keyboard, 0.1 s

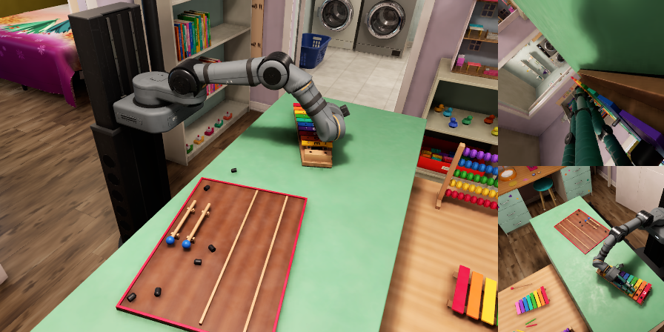R 299 603 1222, 15 26 95, -3 96 -26, 20. Base. Camera 665, 1 58 81, 100 -2 0

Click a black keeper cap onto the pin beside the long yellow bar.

> r3 z10
